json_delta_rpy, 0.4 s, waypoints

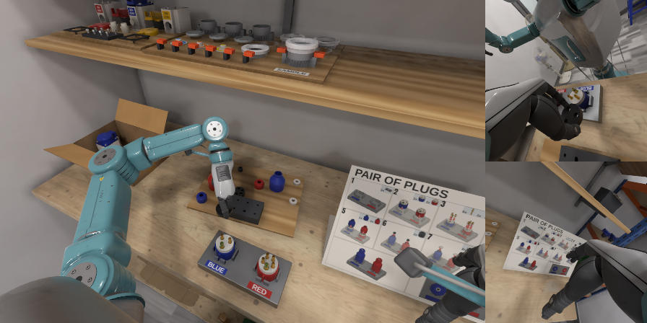R 491 -75 342, 9 11 -99, 99 6 10, 96, tips 15 -12 123, 21 106 124, 4 106 125. L 390 355 136, 0 0 -100, 28 96 0, 27, tips 15 -18 124, 15 -76 126, 7 -45 63. Base. Camera 202 -31 668, 42 64 -65, 84 -55 0

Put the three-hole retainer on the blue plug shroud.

{"right": {"position": {"x": -0.1, "y": 0.0, "z": 0.2}}, "left": {"position": {"x": -32.3, "y": -56.2, "z": -2.8}, "rotation": {"roll": -0.2, "pitch": 0.2, "yaw": -27.5}, "grip": 0.12, "thumb": {"thumb_x": 0.6, "thumb_y": -13.6, "thumb_z": -2.6}, "index": {"index_x": 1.4, "index_y": 13.7, "index_z": -2.2}, "middle": {"middle_x": 0.0, "middle_y": 0.0, "middle_z": -0.1}}, "base": {"forward": 0.1, "left": -0.2, "turn_left": 0.0}}
